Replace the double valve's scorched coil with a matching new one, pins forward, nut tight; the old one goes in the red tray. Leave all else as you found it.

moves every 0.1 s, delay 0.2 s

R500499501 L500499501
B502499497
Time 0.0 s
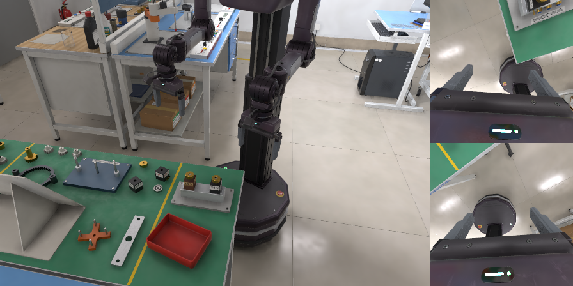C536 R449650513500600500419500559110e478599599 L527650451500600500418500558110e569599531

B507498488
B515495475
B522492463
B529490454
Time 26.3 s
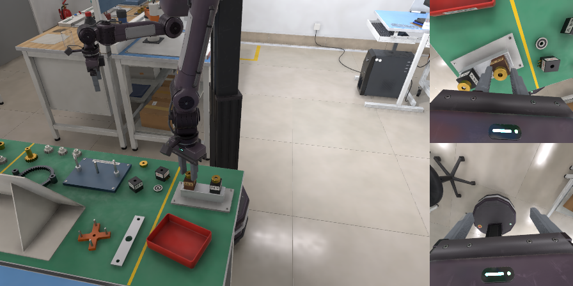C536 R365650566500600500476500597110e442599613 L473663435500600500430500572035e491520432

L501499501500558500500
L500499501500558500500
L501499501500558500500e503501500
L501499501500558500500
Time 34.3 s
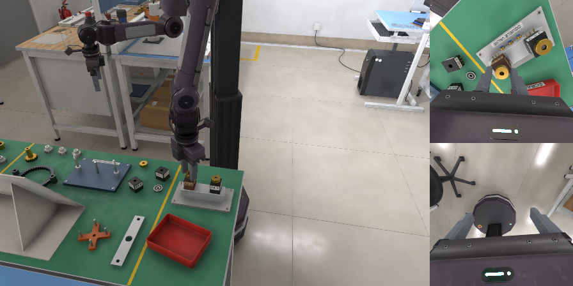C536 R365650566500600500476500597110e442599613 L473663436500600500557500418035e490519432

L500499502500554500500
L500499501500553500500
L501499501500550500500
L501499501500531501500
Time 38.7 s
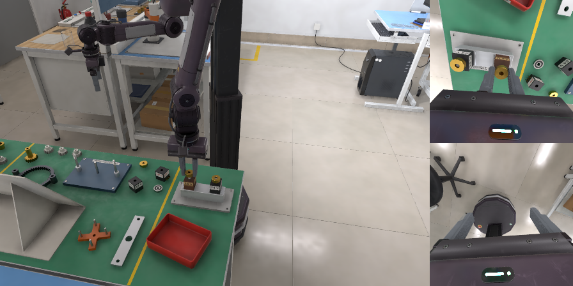C536 R365650566500600500476500597110e442599613 L473662436500600500401500513025e492519432

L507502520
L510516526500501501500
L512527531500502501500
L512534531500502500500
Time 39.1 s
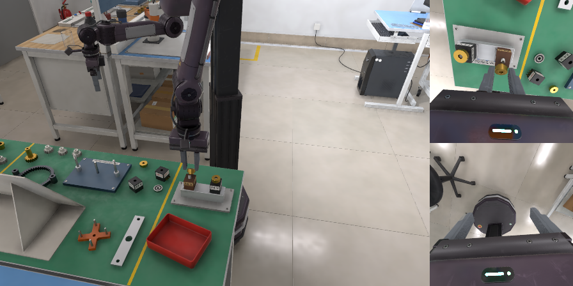C536 R365650566500600500476500597110e442599613 L475659440500600500401500513026e492516433

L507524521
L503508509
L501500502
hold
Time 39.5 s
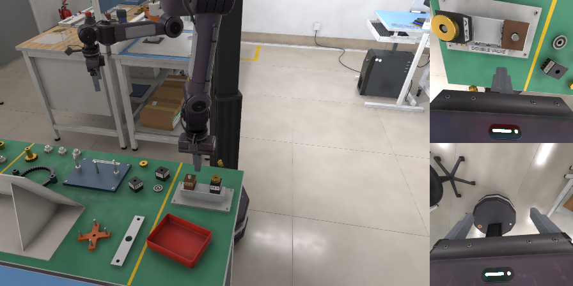C536 R365650566500600500476500597110e442599613 L479671452500600500401500515000e491529432

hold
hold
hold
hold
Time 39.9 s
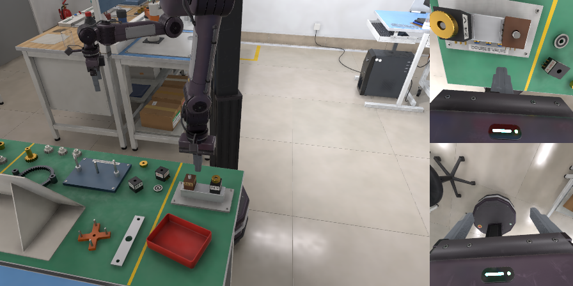C536 R365650566500600500476500597110e442599613 L479672452500600500401500515000e491529432

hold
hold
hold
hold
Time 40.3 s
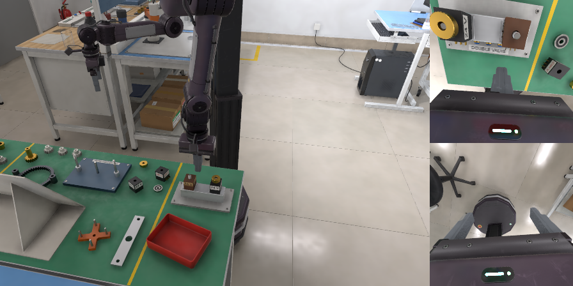C536 R365650566500600500476500597110e442599613 L479672452500600500401500515000e491529432

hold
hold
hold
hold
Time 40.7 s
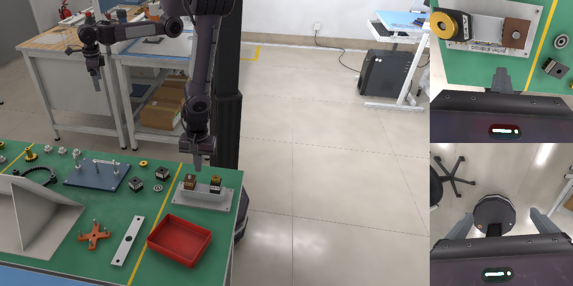C536 R365650566500600500476500597110e442599613 L479672452500600500401500515000e491529432

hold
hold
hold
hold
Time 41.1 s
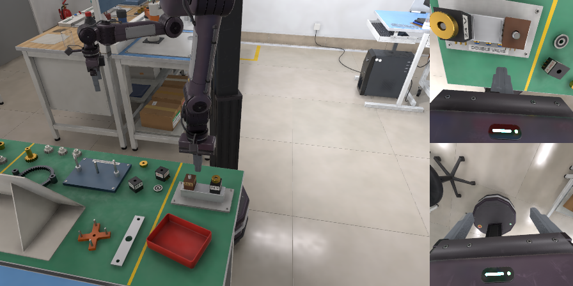C536 R365650566500600500476500597110e442599613 L479672452500600500401500515000e491529432

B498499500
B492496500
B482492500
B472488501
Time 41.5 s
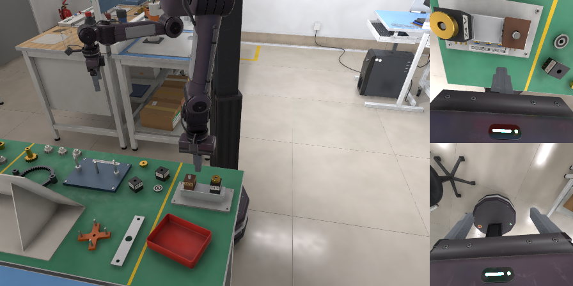C536 R365650566500600500476500597110e443599614 L479672452500600500401500515000e491529432

B463484501
B455480501
B449477501
B445475501
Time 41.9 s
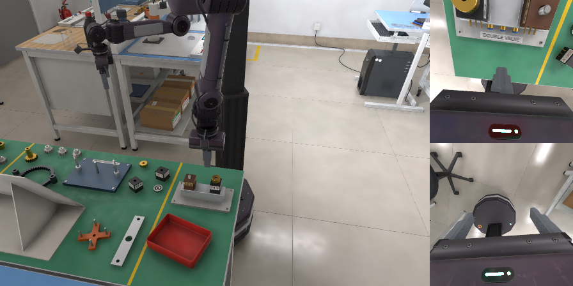C536 R375650574500600500476500597110e453599622 L489672460500600500401500515000e501529440

B442474501
B441474501
B442474501
B445475501
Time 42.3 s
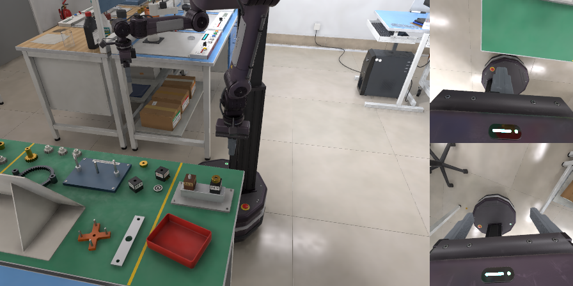C536 R396650591500600500476500597110e473599638 L511672477500600500401500515000e522529457

B448477501
B454480501
B461483501
B469486501
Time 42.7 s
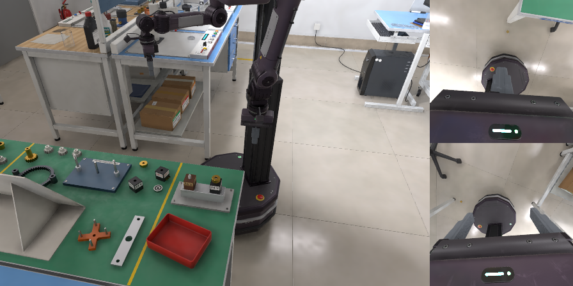C536 R417650607500600500475500597110e494599655 L532672494500600500401500514000e544529474

B478490500
B488495500
hold
hold
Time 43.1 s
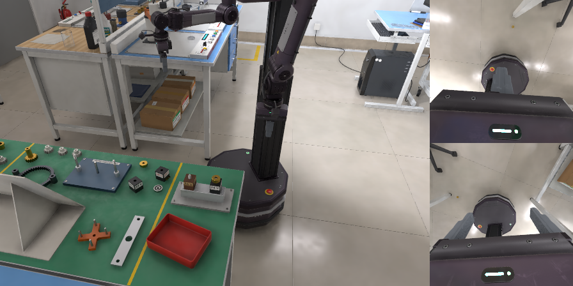C536 R430650617500600500475500597110e506599664 L545672504500600500401500514000e557529484

hold
hold
hold
hold
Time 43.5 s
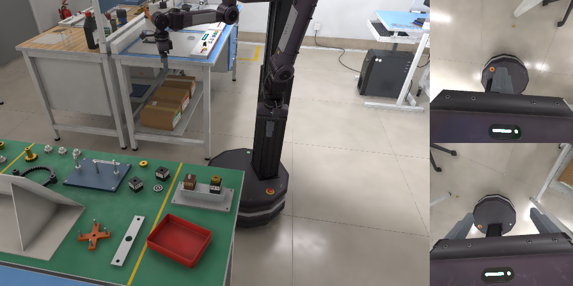C536 R430650617500600500475500597110e507599665 L545672504500600500401500514000e557529484

hold
hold
hold
hold
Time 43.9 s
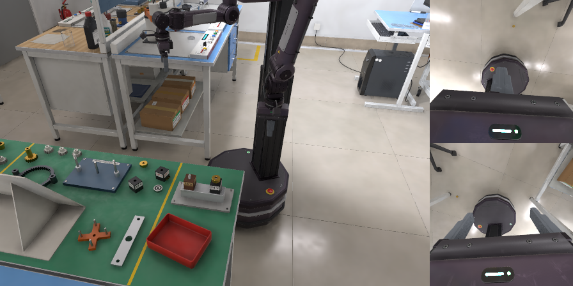C536 R430650617500600500475500597110e507599665 L546672504500600500401500514000e557529484

R501500502 L501500501
R501502502 L501502502
R501505502e499506500 L502505502e500506500
R501509501e499511500 L501508501e500509500
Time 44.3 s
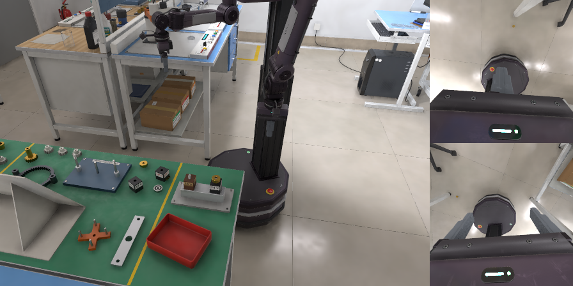C536 R430650617500600500475500597110e507599665 L545672504500600500401500514000e557530484

R501512501e499514500 L500511501e500512500
R500514501e499516499 L500514501e500515500
R500517501e499519499 L501517501e500518500
R501520501e499520500 L501520501e500521500
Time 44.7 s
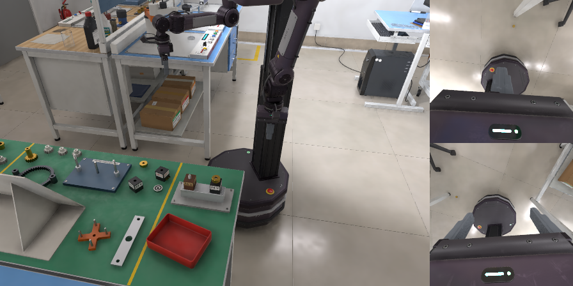C536 R430654617500600500475500597110e507603665 L545676504500600500401500514000e557534484

R501523501e499520500 L501523501e500523500
R501526501e499520499 L501525501e499526500
R501522501e499520499 L500522501e499523500
R501520501e499520499 L499520501e500521500
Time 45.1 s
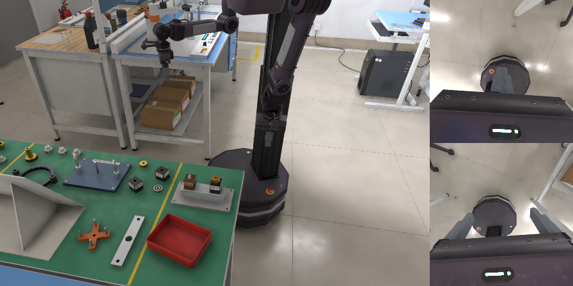C536 R430664617500600500475500597110e507612665 L546685504500600500401500514000e557543484

R501519501e499520499 L501519501e500520500
R501519501e499520499 L502519501e500520500
R501519501e499520500 L500519501e500520500
R500520501e499520500 L501519501e500520500
